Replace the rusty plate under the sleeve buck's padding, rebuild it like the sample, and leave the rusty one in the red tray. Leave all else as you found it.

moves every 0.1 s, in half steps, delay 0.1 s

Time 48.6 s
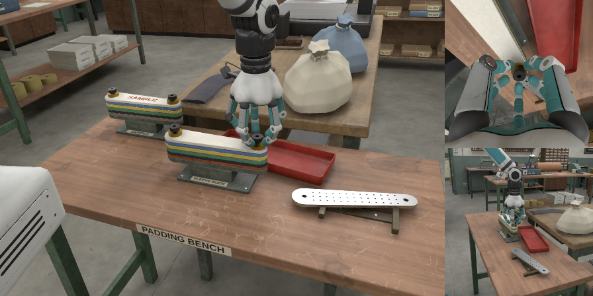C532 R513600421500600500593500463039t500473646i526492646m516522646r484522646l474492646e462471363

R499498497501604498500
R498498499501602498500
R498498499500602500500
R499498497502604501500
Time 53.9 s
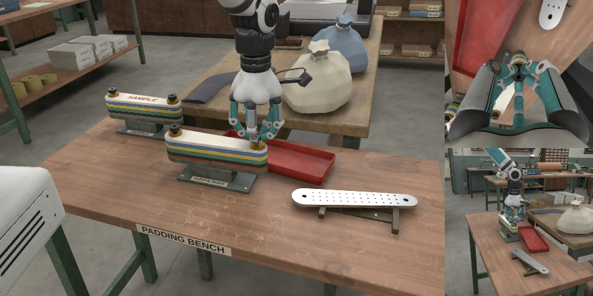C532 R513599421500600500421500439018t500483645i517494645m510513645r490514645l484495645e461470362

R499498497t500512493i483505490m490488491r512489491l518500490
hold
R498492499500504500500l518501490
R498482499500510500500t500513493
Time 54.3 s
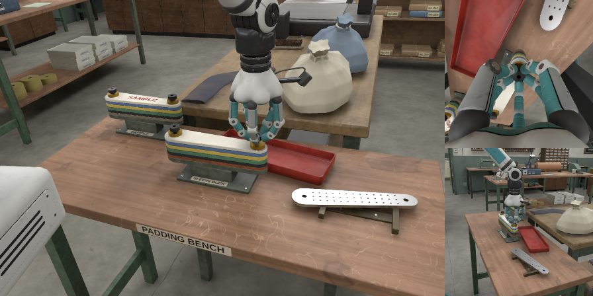C532 R513599421500600500423500437018t500482645i517494645m510513645r490514645l484494645e461470362

R498472495500522500500
R494462489500542500500
R485466480500564500500
R477484468500588500500t500514492i481505489m489486490r513487490l519502489
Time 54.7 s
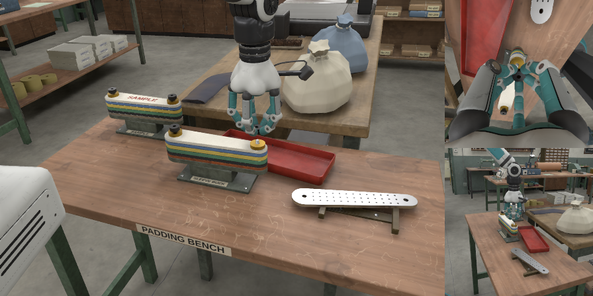C532 R512593419500600500410500457018t500482645i517494645m510513645r490514645l484494645e460467360

R473498459500602500500t500517489i477507485m486483486r515484486l523503485
R471502458500604500500t500519488i475507482m485481484r516482484l526504483
R471504458500604500500
R470506455500606500500
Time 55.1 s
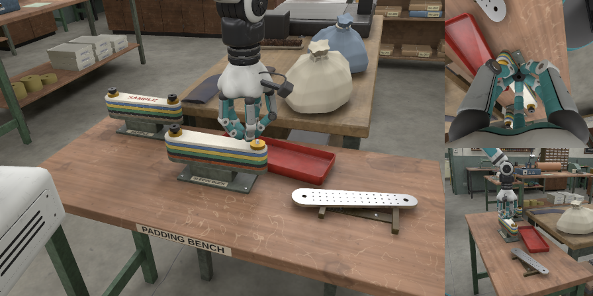C532 R506593411500600500404500529018t500483645i517494645m510513645r490514645l484495645e456462356

R470506455500608500500i475508483
R470508455500610500500
R472516456500610500500
R473530459500608500500
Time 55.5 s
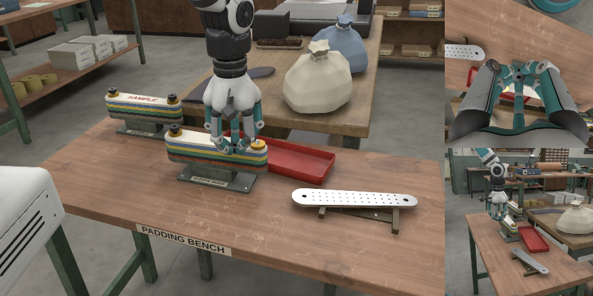C532 R500595402500600500455500589018t500483645i517494645m510513645r490514645l484495645e453458351

R472544461500608500500
R475566464500604500500
R479586469500596500500
R483596475500584500500
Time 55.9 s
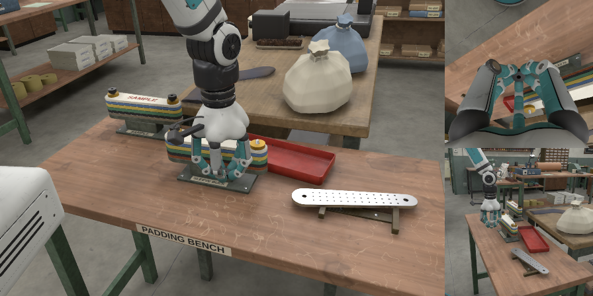C532 R494607394500600500531500595018t500483645i517494645m510513645r490514645l484495645e454459352

R488594479502570501500
R491576485502546501500
R496556494
R499536497501504498500t500517489i477507484m486483486r516484486l524503484
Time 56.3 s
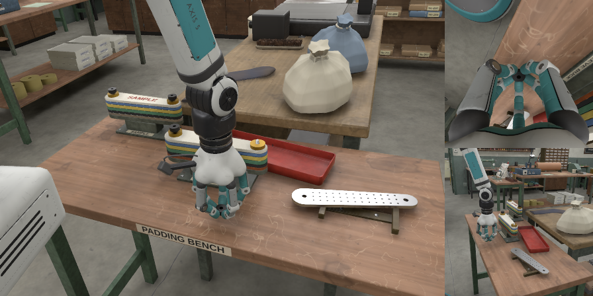C532 R492625391500600500569500573018t500483645i517494645m510513645r490514645l484495645e463469360

R499522497t500513493i483505490m490488491r512490491l518501490
R498510499
Rr512489491
Ri482505489
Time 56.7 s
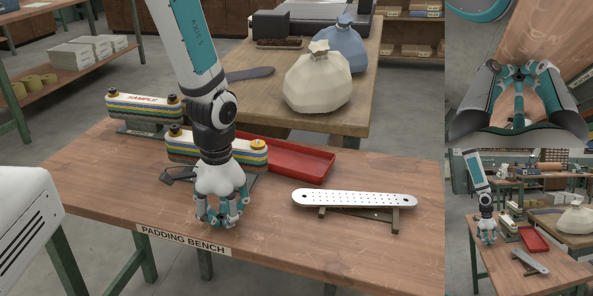C532 R492630391500600500569500572018t500482645i517494645m510513645r491514645l484494645e465473362

hold
Rt500511493i484504491m491489492r510490492l516501491
Rt500505498i493502497m496495498r504496498l507501497
Rt500499500i500501500m500501500r500501500l500500501
Ri501500500l499500500
R501498498500502500500m500500499r500500499
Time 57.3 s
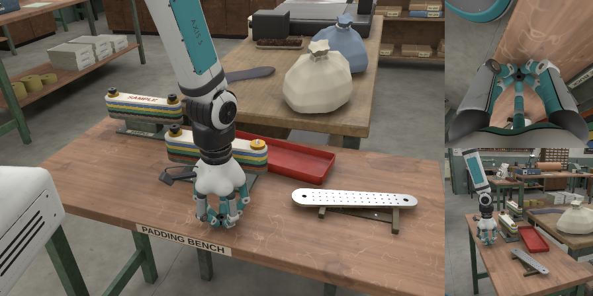C532 R492630391500600500569500572020t500481646i518494646m511514646r490515646l483495646e465473362

Rt500499499i500500499m500500499r500500499l500499499
Rt500498499i502499499m501502499r499502499l498499499
R498490499500506500500t500493500i506498500m504506500r496506500l493497500
R498478499500514500500t500491501i510497501m506509501r494508501l490496501
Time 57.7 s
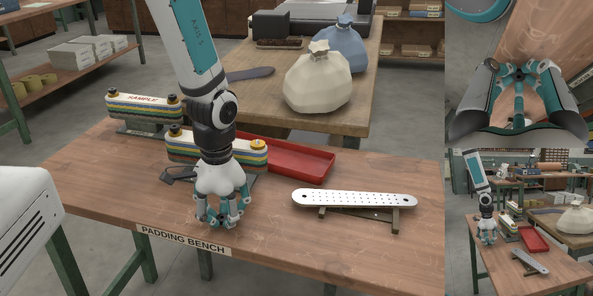C532 R492630391500600500570500572023t500480645i520494645m511515645r489516645l482494645e465473362

R498456499500528500500i507498501l492497501
R497436501500544500500i504499501
R491420511500566500500m501502501
R485414524500586500500
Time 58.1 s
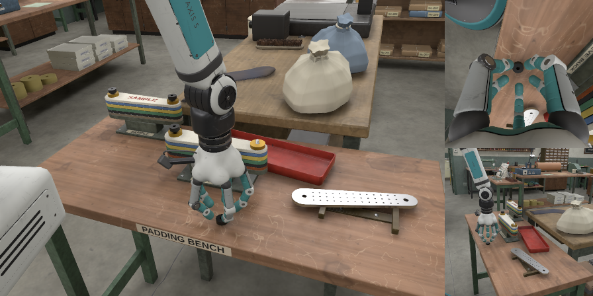C532 R492621391500600500583500556042t500471646i528491646m517523646r483523646l473491646e461467359

R481414531500594500500
R481416533502596501500
R479420537502596501500
R475432541499594502500
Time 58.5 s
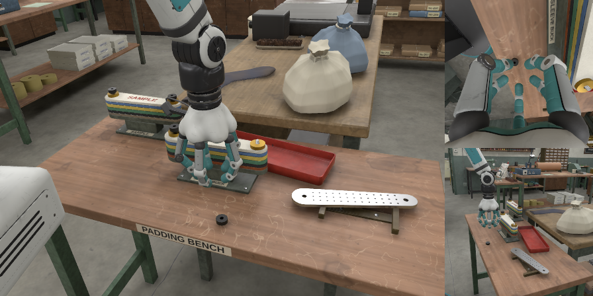C532 R488603397501600500600499492043t500471646i528491646m517524647r483524646l472491646e451457352

R471446548499592502500
R465466563500588500500
R457484575500586500500
R453496584502584501500
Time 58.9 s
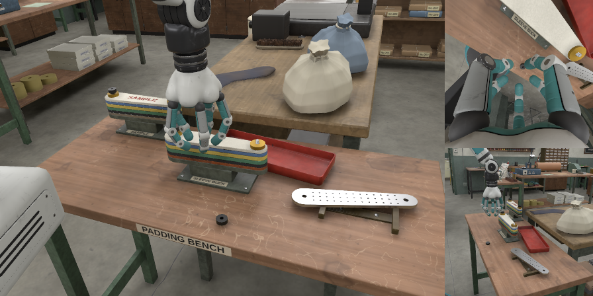C532 R482591409500600500572499431043t500471646i528491646m517524647r483524646l472491646e444454352

R451502588502584501500
R452504586502584501500
R454502582502580501500
R460506568500566500500
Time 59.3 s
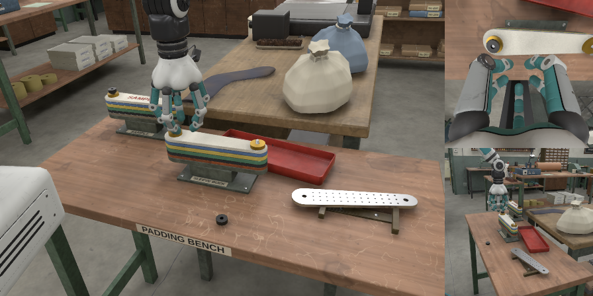C532 R472592428500600500518500402043t500471646i528491646m517524647r483524646l472491646e440459361

R471516549500548500500
R486528526502528501500
R496536509
R500532500
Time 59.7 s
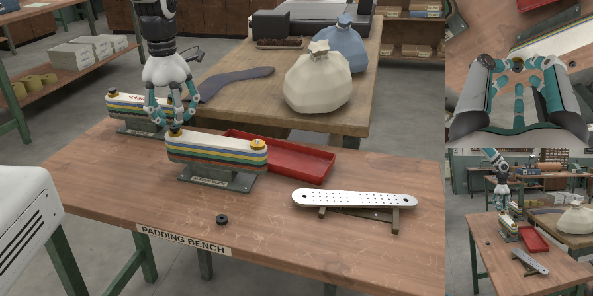C532 R465595439500600499481499402043t500471646i528491646m517524647r483524646l472491646e439464369

R501522498
R501510498501500498500
hold
R500500496
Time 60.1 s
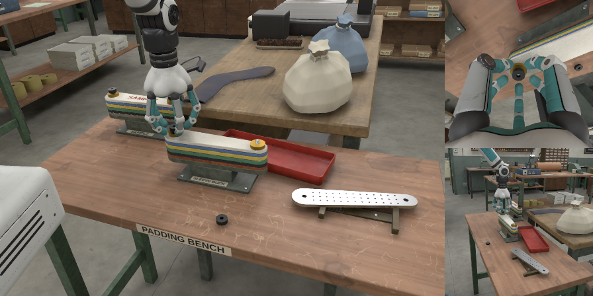C532 R465601440500600500480500402043t500471646i528491646m517524647r483524646l472491646e440467371

hold
R501498498
hold
hold
R501498498
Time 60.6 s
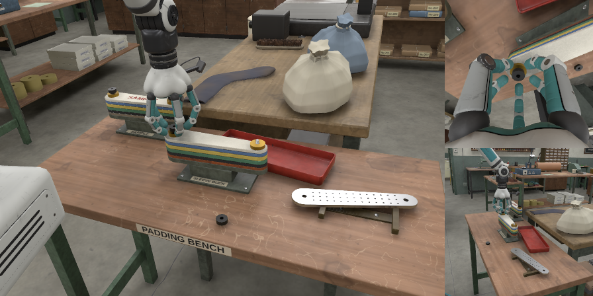C532 R465601440501600500480500402043t500471646i528491646m517524647r483524646l472491646e439467371

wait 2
Rt500502500i498500500m499498500r500499500l501501500
R501500498t500505500i495501500m497495500r503496500l505502500
Rt500508500i492502500m495492500r505493500l508503500
Rt500510500i490503500m493491500r506491500l510503500
R500498500t500506500i494502500m498498499r503495500l506502500
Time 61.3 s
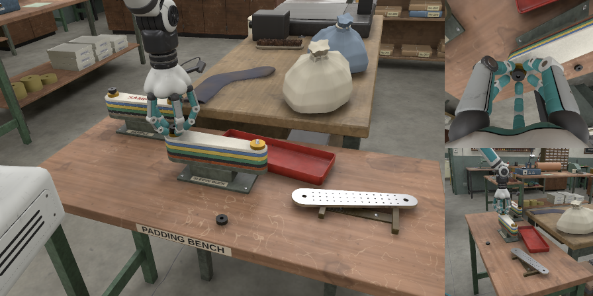C532 R465601440501600500480500402032t500477646i523492647m514519647r486520646l477492646e440467372

R500500500500498500500t500508496i488504494m492489493r507490494l512504494
R501500498500496500500t500517489i476508483m485479483r514480484l524508483
R501500498500490500500t500521487i472509479m482475479r517477480l529509479
R501496498500472500500t500519488i474508481l527510481
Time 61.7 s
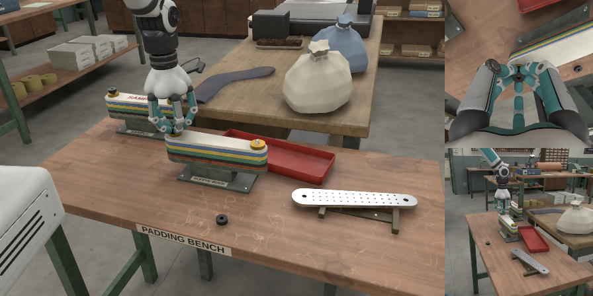C532 R465602440501600500483500402019t500483645i516495644m511514645r490514644l484494645e440467372

R501496498500450500500i475507482m482478481r516479482l526510481
R501496498500426500500l525512481
R501496498500408500500
R501496498500400500500t500521486i471507478m481475477r519477478l528514477
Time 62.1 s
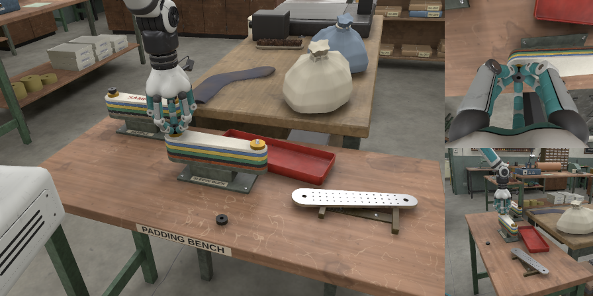C532 R465602440501600500517500401018t500483644i516496644m510514644r489513644l484493645e440467372

R501496498500396500500t500524483i468508474m479472472r521474474l532515473
R501496498499396502500t500526481i465509470m477469468r523471470l534516469
R501496498499396502500
R501496498500398500500m477470468
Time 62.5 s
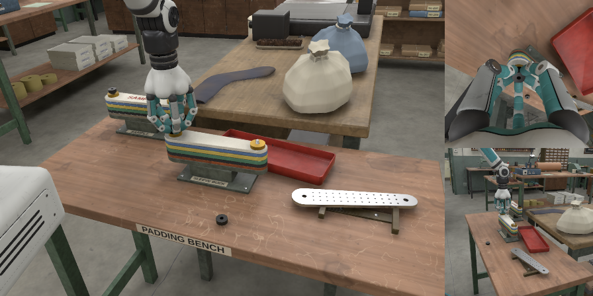C532 R465602440500600499586500449017t500484644i515496644m510513644r490513644l484494644e440467372

R501496498500398500500i465508471
R501496498500396500500
R501496498500396500500
R501496498500396500500
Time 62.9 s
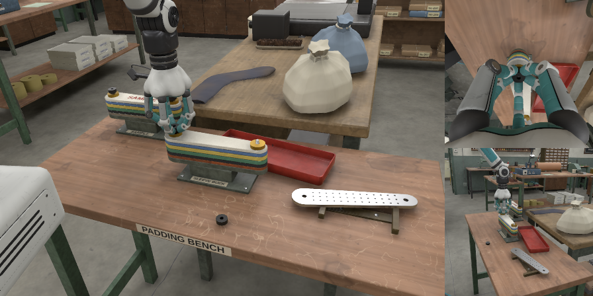C532 R465602440500600500597500523017t500484644i515496644m510513644r490513644l484494644e440467372

R501496498500396500500
R501496498500398500500
R501496498500398500500
R503496499500396500500i465507471m476471468r523472470l534517469
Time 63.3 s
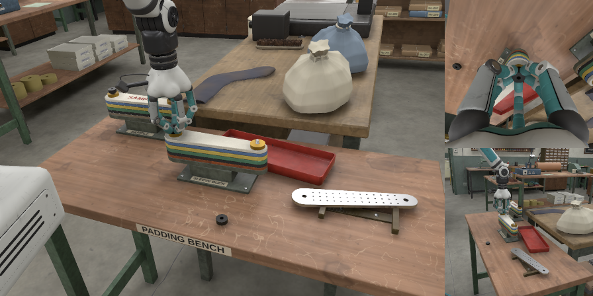C532 R465602440501600500554500584017t500484644i515496644m510513644r490513644l484494644e440467372

R503496499500396500500
R503496499500398500500
R503496499500398500500
R501496498500396500500
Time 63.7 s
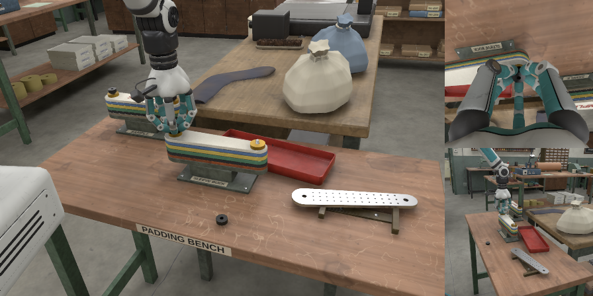C532 R465602440500600500480500598017t500484644i515495644m511513644r490514644l484494644e440467372

R501496498500396500500
R500496500500398500500
R500496500500398500500
R500496500500396500500
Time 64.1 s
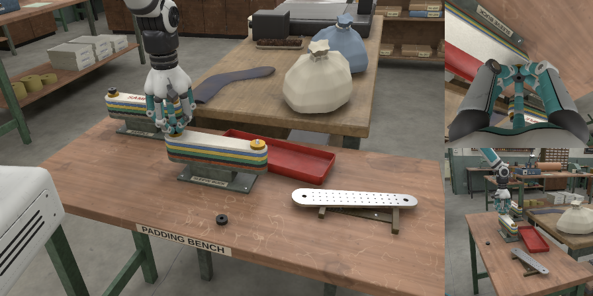C532 R465602440500600500418500557017t500484644i515495644m511513644r490514644l484494644e440467372

R500496500500396500500i465507471m474472468r522471470
R501496498500396500500
R501496498500396500500
R500496500500398500500
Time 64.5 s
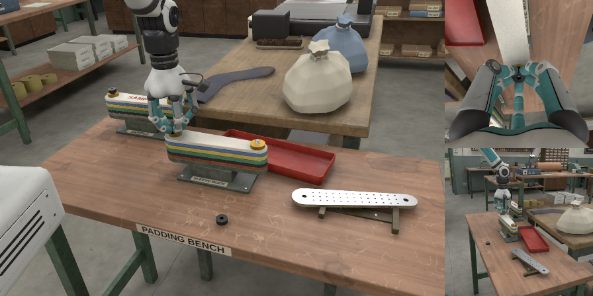C532 R465602440500600500400500492017t500484644i515495644m511513644r490514644l484494644e440467372

R500496500500398500500
R501496498502406501500
R501496498502422501500
R501496498500448500500
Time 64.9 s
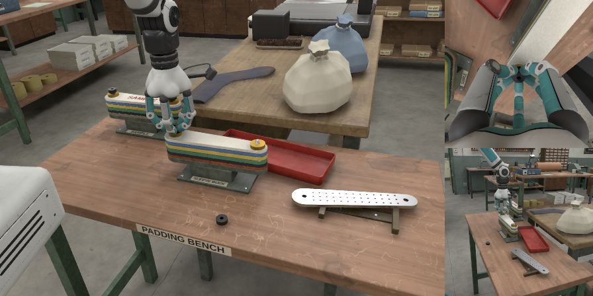C532 R465601440500600500437500422017t500484644i515495644m510513644r490514644l484494644e440467372

R499496497501476498500
Rt500524483i467506474m475473470r521472472l532516471
R501496498500500500500t500519488i473503482m478478478r517477480l526514479
Rt500517489i475503484m479480480r516478482l524514481
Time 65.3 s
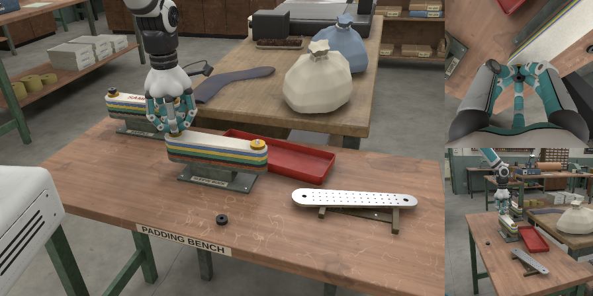C532 R465601440501600500451500413017t500484644i515495644m510513644r490514644l484494644e440467372

hold
Rt500510495i485502492m487488491r510487491l515508491
Rt500501499i498500499m499498499r501498499l502501499
Rt500499500i500500499m500500499r500500499l500500499
Ri500500499m500500499r500500499l500500499
R501498498500502500500t500500499i500500499m500500499r500500499l500500499
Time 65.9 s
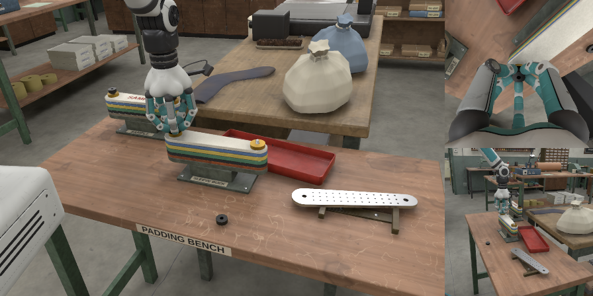C532 R465601440500600500451500413020t500482645i516495645m511514646r489515645l483494645e440467372

R499498497500506500500t500500499i500499500
R499498497500516500500t500496500i503498500m502503500r498503500l497499500
R501498498500536500500t500496500i504498500l496499500
R501498498500560500500m502503500l497499500
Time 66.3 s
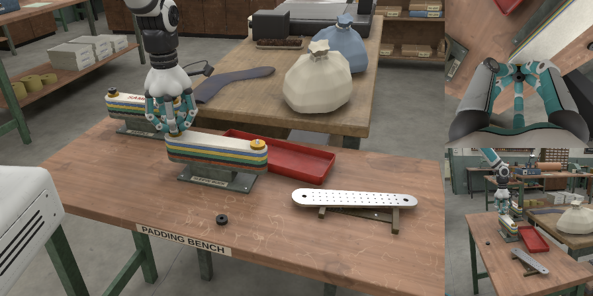C532 R465601440500600500446500416024t500480644i518494645m513516645r488516644l481493645e440467372

R501498498502582501500t500498501i504499501m502503501r498502501l497499501
R501498498502596501500t500497501i504499501m502503501r498503501l497499501
R499498497500602500500t500497501i503499501m501503501l497499501
R499498497500604500500t500497501i503499501r499503501l497500501
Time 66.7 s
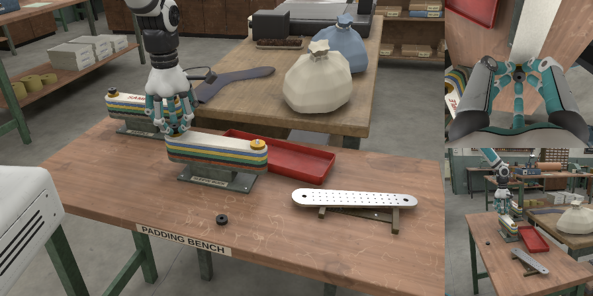C532 R465601440500600500409500458032t500476645i523492645m515519646r486519645l477492645e440467372

R501498498500604500500r499502501l498500501
R501498498500604500500m501501501
R501498498500602500500i501500501
R499498497500602500500
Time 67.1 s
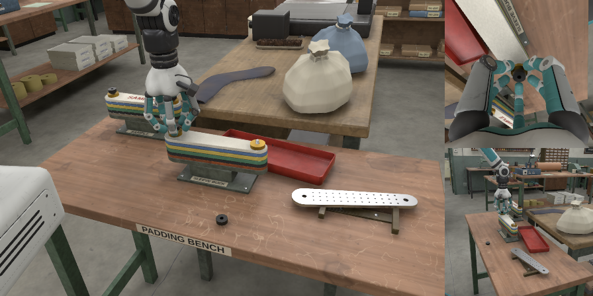C532 R465601440500600500406500534037t500474646i525492646m515521646r485522646l475492646e440467372

R501498498500604500500
R501498498500604500500
R501498498500602500500
R501498498500602500500
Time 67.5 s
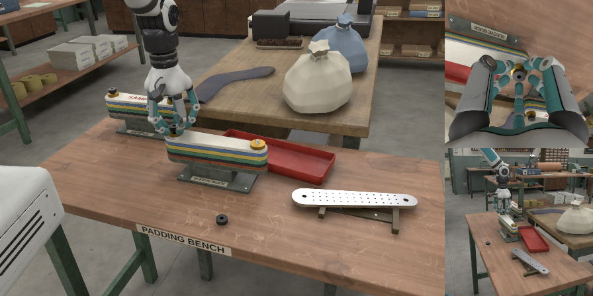C532 R465601440500600500456500590038t500473646i526491647m516522647r485522646l475492647e440467372

R501498498502604501500
R501498498502604501500
R499498497500604500500
R499498497500602500500
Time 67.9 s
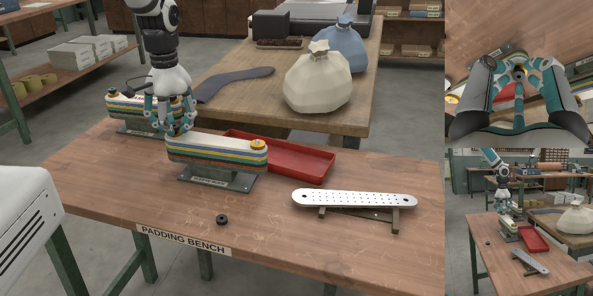C532 R465601440500600500531500595038t500473646i526492647m516522647r484522646l475492647e440467372

R501498498500602500500
R501498498500604500500
R501498498500604500500
R501498498500602500500
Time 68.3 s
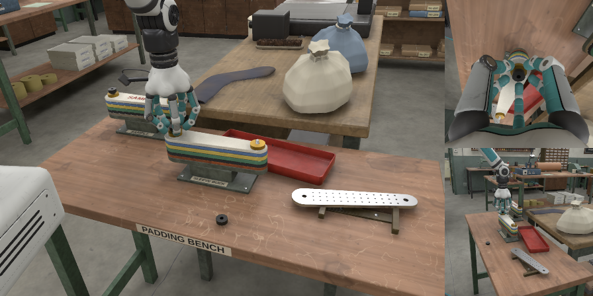C532 R465601440500600500589500546038t500473646i526492647m516522647r484522646l475492647e440467372

R501498498500602500500
R501498498501604498500
R501498498503604499500
R499498497502602501500
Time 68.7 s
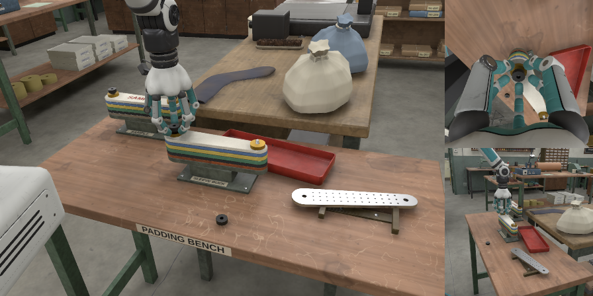C532 R465601440500600499596499472038t500473646i526492647m516522647r484522646l475492647e440467372

R499498497500602500500
R501498498500604500500
R501498498500604500500
R501498498500602500500
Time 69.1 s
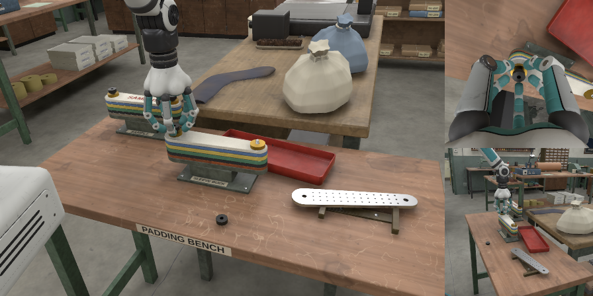C532 R465601440500600500549500413038t500473646i526492647m516522647r484522646l475492647e440467372

R501498498500586500500
R501498498500568500500
R499498497501540498500
R499498497501514498500
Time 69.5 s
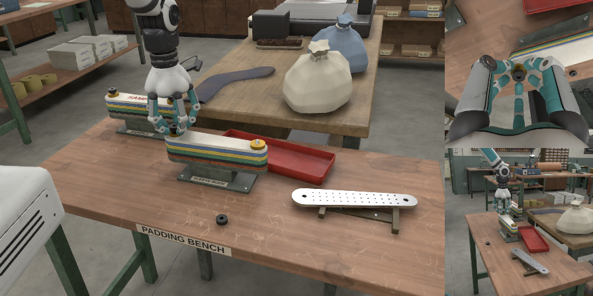C532 R465601440500600500487500401038t500473646i526492647m516522647r484522646l475492647e440467372

R501498498500502500500
hold
Ri499501500m499499500l501500500
Rt500504500i495502500m497496500r502497500l504501500
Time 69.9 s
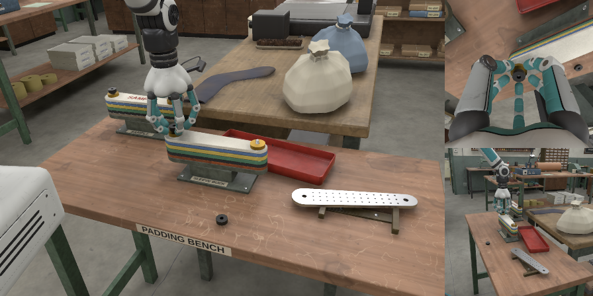C532 R465601440500600500480500402038t500473646i526492647m516522647r484522646l475492647e440467372

Rt500507500i492503500m495493500r504494500l507502500
R499498497500496500500t500510500i490503500m496495500r506492500l510503500
R499498497500492500500t500504500i494502499m496495499r503496500l505502500
R501498498502478501500t500504500i495501499m497496499r503496500l505502499
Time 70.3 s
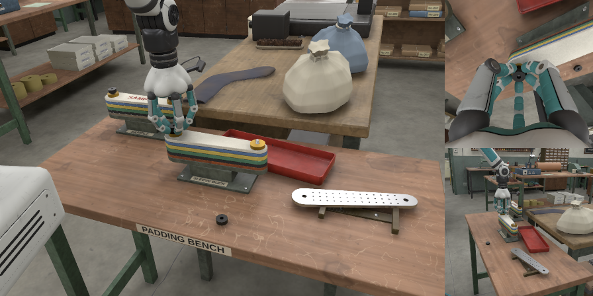C532 R465601440500600499482500402024t500481646i519494647m512516647r488516647l482494647e440467372

R501500498502456501500t500502499i494502497m497496498r503496498l504502498
R501498498500430500500t500511495i483505491m491487492r510487491l515505491
R501498498500410500500t500517489i474508483m485479484r516479483l525508483
R501498498500400500500t500520487i471509479m484477480r518476479l528509479
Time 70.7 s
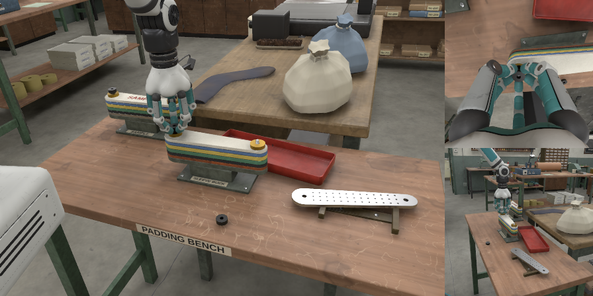C532 R465601440500600500522500402019t500483646i516495647m510514646r489515646l483494646e440467372

R501498498500398500500i473509480l527509481
R501496498500396500500m485478482r518478481l527508481
R501496498500396500500i474510481
R501496498500396500500
